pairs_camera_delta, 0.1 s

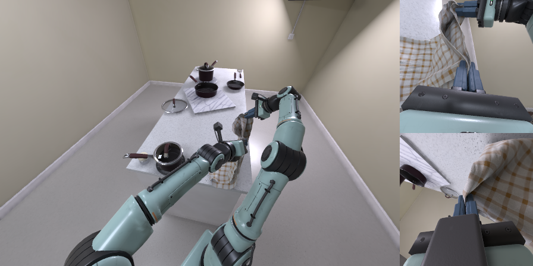R 263 -97 732, -42 22 88, -16 94 -31, 7. L 178 41 549, 67 -14 73, 72 -14 -68, 7. Camera 1623, 0 -72 -69

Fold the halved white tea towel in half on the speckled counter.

R: position x=+16 y=+15 z=+11 rotation rx=-5.0 ry=+4.9 rz=-2.9 grip=+1 | L: position x=+14 y=+25 z=+17 rotation rx=-2.0 ry=+2.1 rz=-1.5 grip=-1
